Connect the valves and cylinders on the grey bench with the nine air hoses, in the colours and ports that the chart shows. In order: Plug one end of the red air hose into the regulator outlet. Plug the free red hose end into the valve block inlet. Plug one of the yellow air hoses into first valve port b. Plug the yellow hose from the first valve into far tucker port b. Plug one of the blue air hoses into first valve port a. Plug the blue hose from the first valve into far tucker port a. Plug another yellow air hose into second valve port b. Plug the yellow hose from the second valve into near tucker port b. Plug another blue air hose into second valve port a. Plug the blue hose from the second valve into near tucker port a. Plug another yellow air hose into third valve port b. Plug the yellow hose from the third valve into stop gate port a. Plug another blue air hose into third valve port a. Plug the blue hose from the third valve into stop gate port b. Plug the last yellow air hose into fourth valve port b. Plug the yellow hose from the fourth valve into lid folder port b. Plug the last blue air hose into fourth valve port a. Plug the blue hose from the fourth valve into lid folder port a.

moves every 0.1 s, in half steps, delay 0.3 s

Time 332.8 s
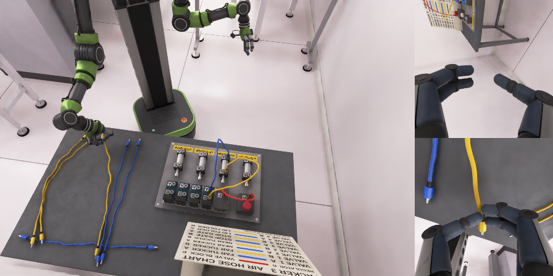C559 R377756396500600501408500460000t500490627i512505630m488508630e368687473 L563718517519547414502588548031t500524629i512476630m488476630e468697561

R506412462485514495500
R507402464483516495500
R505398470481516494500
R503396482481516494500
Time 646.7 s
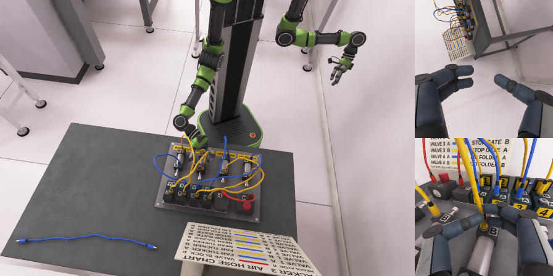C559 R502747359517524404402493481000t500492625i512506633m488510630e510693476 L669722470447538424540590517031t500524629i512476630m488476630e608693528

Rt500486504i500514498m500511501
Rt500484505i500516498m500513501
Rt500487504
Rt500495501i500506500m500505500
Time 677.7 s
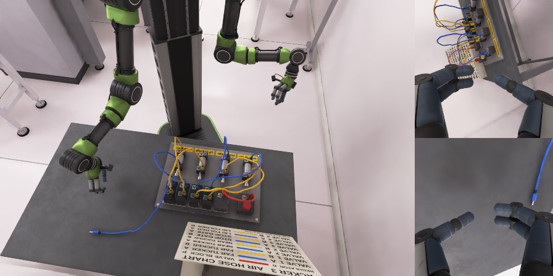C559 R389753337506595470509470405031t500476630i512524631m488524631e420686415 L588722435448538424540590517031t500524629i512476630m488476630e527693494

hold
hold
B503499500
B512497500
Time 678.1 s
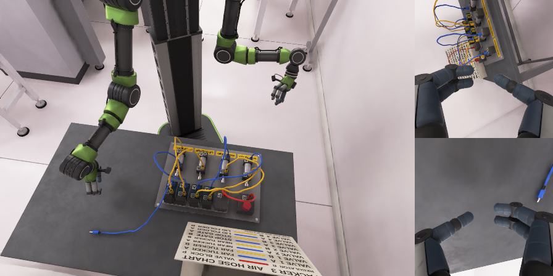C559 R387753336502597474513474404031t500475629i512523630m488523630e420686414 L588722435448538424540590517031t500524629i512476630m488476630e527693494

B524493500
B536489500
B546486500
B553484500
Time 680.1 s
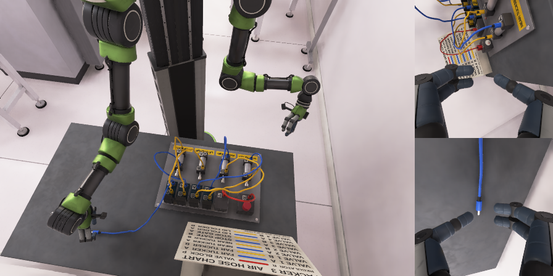C559 R393753291502597474513475404031t500475629i512523631m488523630e425686368 L594722389448538424540590517031t500524629i512476630m488476630e532693448

hold
hold
hold
R503514499509506499500
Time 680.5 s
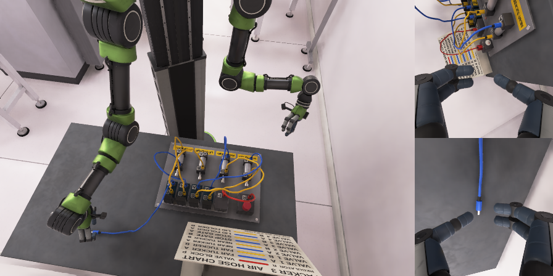C559 R393753291502597474513474404031t500475629i512523631m488523630e425686369 L594722390448538424540590517031t500524629i512476630m488476630e532693448

R507528498519514500500
R510540495528520498500
R511544493532522499500
R511544493532522499500
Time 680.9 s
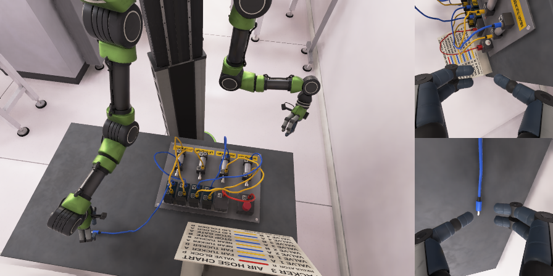C559 R393754291501597476511476403031t500475629i512523631m488523630e424685366 L594722389448538424540590517031t500524629i512476630m488476630e532693448

R510542495530522499500
R506536500
R503530503511508499500
R503522505
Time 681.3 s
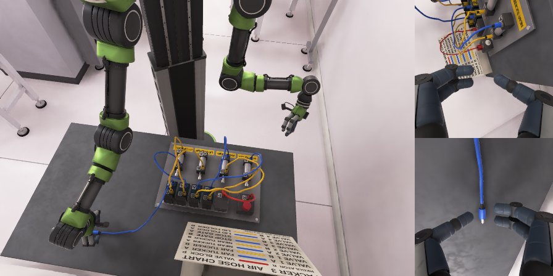C559 R394762290500600493499493400031t500475629i512523631m488523630e421676352 L594722389448538424540590517031t500524629i512476630m488476630e532693448

R503514503
R501508503
R501504503
hold
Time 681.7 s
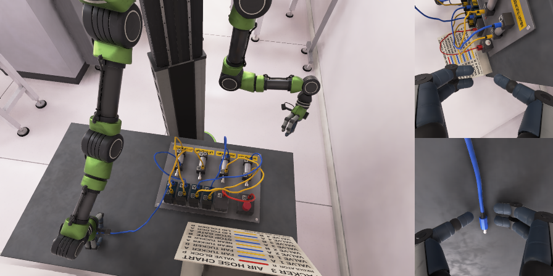C559 R395767290500600500494500400031t500475629i512523631m488523630e418670344 L594722389448538424540590517031t500524629i512476630m488476630e532693448

Rt500504500i500496500m500496500
Ri500495500m500495500
Rt500504501i500495500
Rt500504501i500495500m500495500
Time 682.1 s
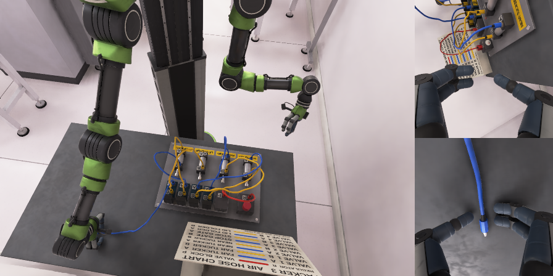C559 R395768290500600500494500400031t500475629i512523631m488523630e418669344 L594722390448538424540590517031t500524629i512476630m488476630e532693448

Rt500504501i500495500m500495500
Rt500504500i500495500m500495500
Rt500505500i500495500m500495500
Rt500504500i500495500m500495500
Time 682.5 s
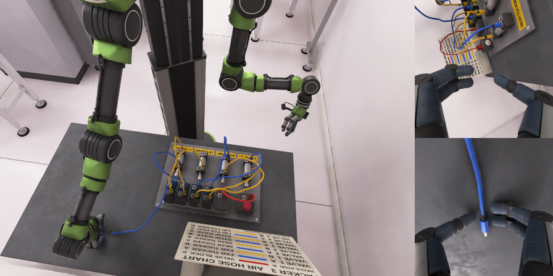C559 R395767290500600500494500400020t500480629i512517631m488518630e418669344 L594722390448538424540590517031t500524629i512476630m488476630e532693448

Rt500504501i500495500m500495500
Rt500504501i500495500m500495500
Rt500499501i500495500m500501500
Ri500495500m500501500
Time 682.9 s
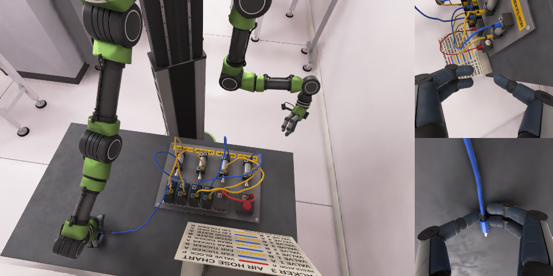C559 R395768290500600500494500400009t500486629i512512631m488512631e418669344 L594722389448538424540590517031t500524629i512476630m488476630e532693448

Ri500495500
Ri500494499
Ri500494499
R501500504t500502499i500498498m500497498
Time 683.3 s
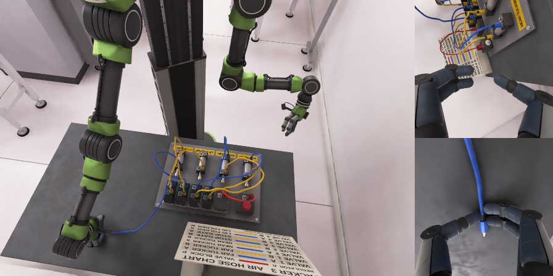C559 R395767290500600500494500400006t500486629i512507631m488512631e418669344 L594722390448538424540590517031t500524629i512476630m488476630e532693448

R501498504t500509495i500494495m500493496
R501492503498500499500t500514491i500490493m500488494
R499482502494500498500t500515489i500488492m500488493
R501468504484502491500t500514491m500489494
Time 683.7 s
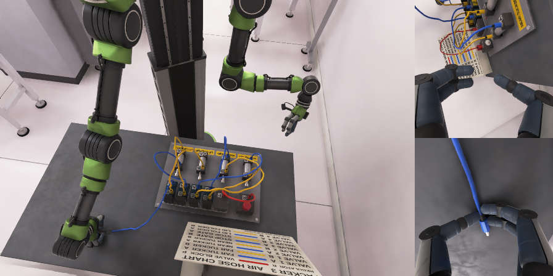C559 R395768290500600500494500400005t500486629i512504631m488511631e418669344 L594722389448538424540590517031t500524629i512476630m488476630e532693448

R502456507473502479500t500512492i500490494m500491495
R506446508460504467500t500511494i500491495m500493496
R510444509456504461500i500490494m500492496
R508458507463504470500t500511493m500492495
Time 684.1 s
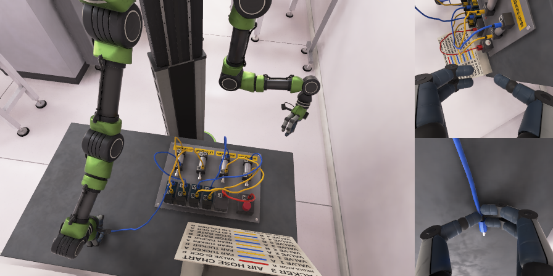C559 R395765290503600496494496400000t500489627i512504630m488508629e419676352 L594722389448538424540590517031t500524629i512476630m488476630e532693448

R505476504t500512493i500489493m500491495
Rt500512492
Rt500513492i500488492m500490494
hold
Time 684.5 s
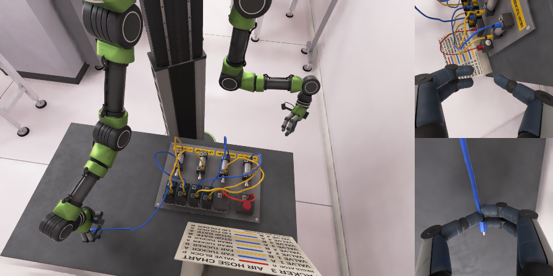C559 R397757290520595474489476404000t500489627i512504630m488508630e420683364 L594722390448538424540590517031t500524629i512476630m488476630e532693448

hold
hold
hold
hold
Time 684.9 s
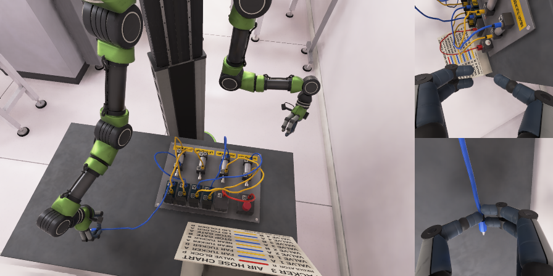C559 R397757290522594472488475404000t500489627i512504630m488508630e420683365 L594722389448538424540590517031t500524629i512476630m488476630e532693448

hold
hold
hold
hold
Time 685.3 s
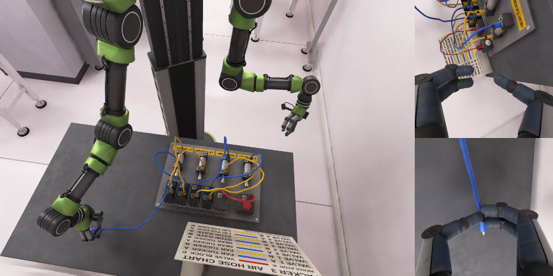C559 R397757290522594472488475404000t500490627i512504631m488508630e420683365 L594722390448538424540590517031t500524629i512476630m488476630e532693448

hold
hold
hold
hold
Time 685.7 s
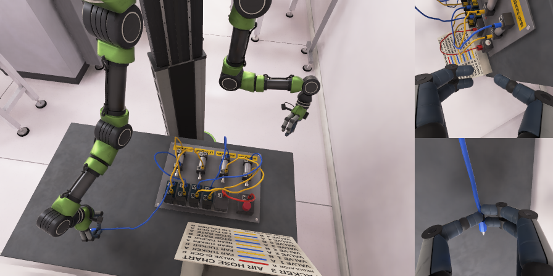C559 R397757290522594473488475404000t500490627i512504631m488508630e420683365 L594722389448538424540590517031t500524629i512476630m488476630e532693448

hold
hold
hold
hold
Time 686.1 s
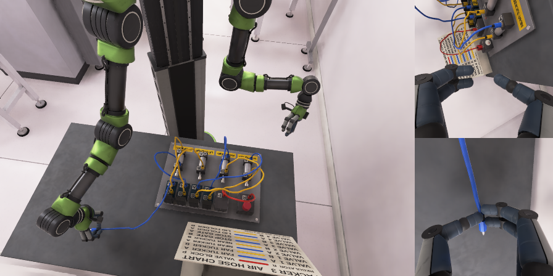C559 R397757290522594473488475404000t500490627i512504631m488508630e420683365 L594722389448538424540590517031t500524629i512476630m488476630e532693448

hold
hold
Ri500487492
hold
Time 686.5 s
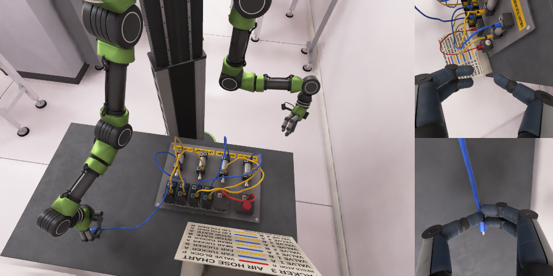C559 R397757290522594473488475404000t500490627i512504631m488508630e420683365 L594722389448538424540590517031t500524629i512476630m488476630e532693448

hold
Rm500489494
hold
hold
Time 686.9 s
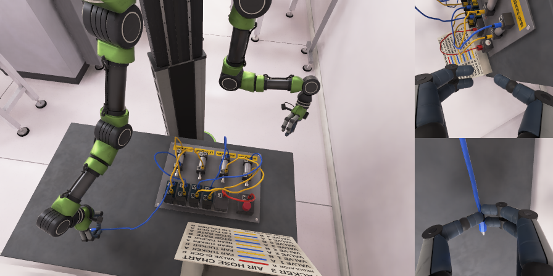C559 R397757290522594473488475404000t500490626i512504631m488508630e420683365 L594722389448538424540590517031t500524629i512476630m488476630e532693448

R510484503489516488500i500487491
R518470502478532476500m500489493
R524458503468546467500
R525452506466552462500
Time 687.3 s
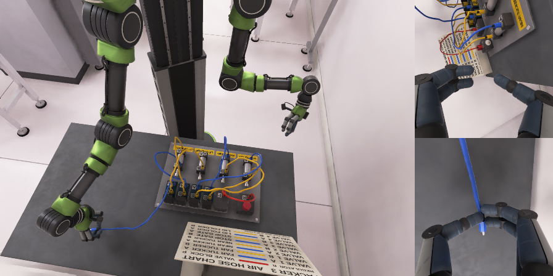C559 R397757290522594472488474404000t500490626i512504631m488508630e420683365 L594722389448538424540590517031t500524629i512476630m488476630e532693448

R526444510468552456500
R527438515471552453500
R528430519474548448500t500512493
R526426523477546445500
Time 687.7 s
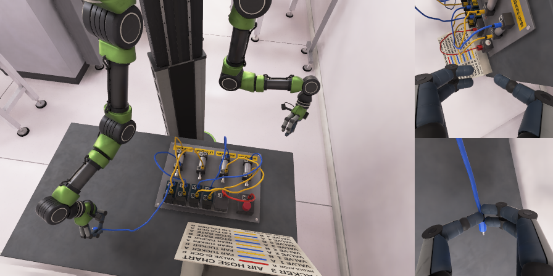C559 R401750290528583452460465415000t500490626i512504631m488508630e422688377 L594722390448538424540590517031t500524629i512476630m488476630e532693448

R524428524479540445500
R519434525482534450500
R513454519488524465500
hold
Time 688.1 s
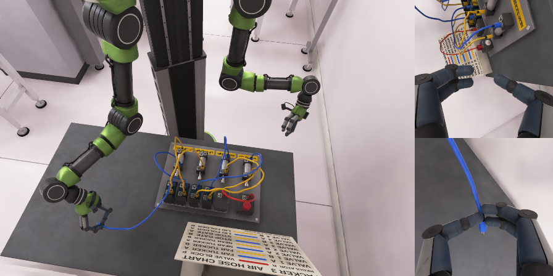C559 R405739292533567433430470435000t500491626i512504632m488508630e427691388 L594722389448538424540590517031t500524629i512476630m488476630e532693448

R503490505
hold
hold
hold
